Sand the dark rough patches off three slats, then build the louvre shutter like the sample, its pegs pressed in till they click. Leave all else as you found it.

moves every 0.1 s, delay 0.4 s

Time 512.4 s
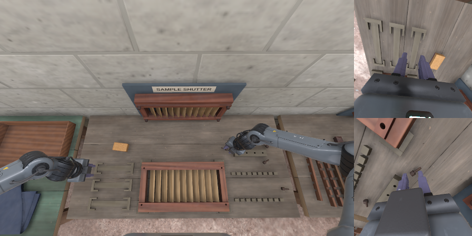C569 R574720287489599497428494569028e620594258 L387694259498600500502500600032e350573219 E500569

R502497500498517504500
R502497500498517503500
R502497500498516503500
R502497501498516504500
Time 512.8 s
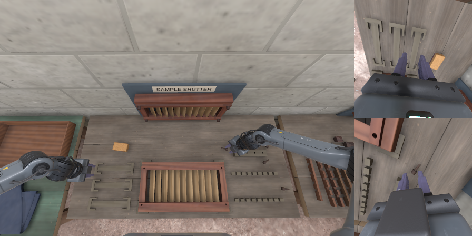C569 R575718287483599498449493586028e623594254 L388694259498600500502500600032e350574219 E500569

R502498501498517504500
R503499500498517503500
R502500501498516503500
R503501501498516504500
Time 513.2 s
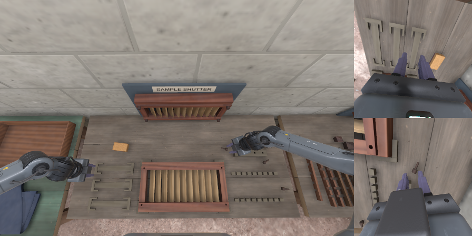C569 R576717287478597500473494596028e626593250 L388694259498600500502500600032e350574219 E500569

R503502501498516504500
R503504500498516503500
R502507501499514503500e501502497
R502512501499509502500
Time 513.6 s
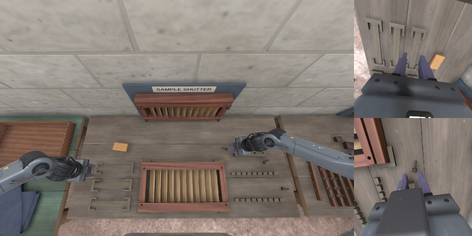C569 R577716287473596503499496600028e628594246 L388694259498600500502500600032e350574219 E500569

R501515501500504501500
R499511500
hold
hold
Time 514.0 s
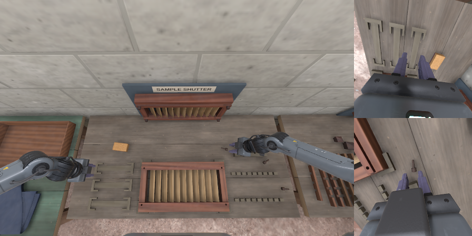C569 R578718288469595507521499598028e629595243 L388694259498600500502500600032e350574219 E500569

hold
hold
R500509501500501500500
R500517502
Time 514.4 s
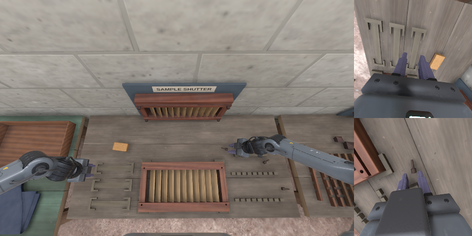C569 R579723288468594509526500596028e627597244 L388694259498600500502500600032e350573219 E500569

R499518501
R500516500
R500513500
R500511500
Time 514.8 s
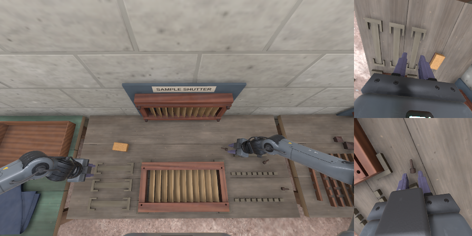C568 R579725288468594509527500596028e627598244 L388694259498600500502500600032e350573219 E500569

R500506500
hold
hold
R500502500500500499472
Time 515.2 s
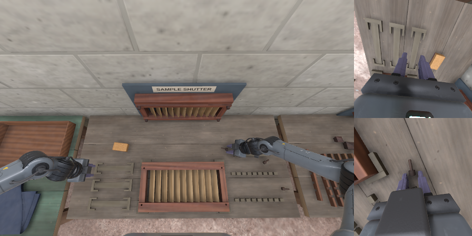C568 R579732288468594509527500596028e623603246 L388694259498600500502500600032e350573219 E500569

hold
R500502500500500500500
hold
hold
hold
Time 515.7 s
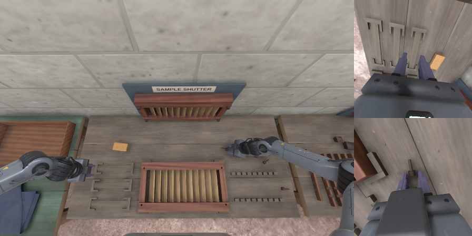C568 R579732288469595509527500596028e622604246 L388694259498600500502500600032e350573219 E500569

hold
hold
hold
hold
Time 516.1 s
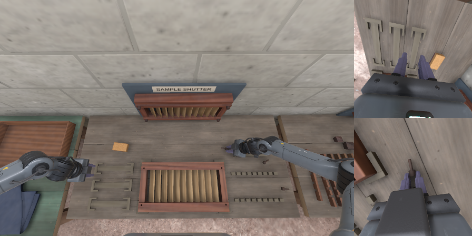C568 R579732289469595509527500596016e622604246 L388694259499600500502500600032e350573219 E500569

R500490499
R499478499499501500500
R500475498495505500500
R498479495491508500500
R496486494488511500500
R496493493487512500500
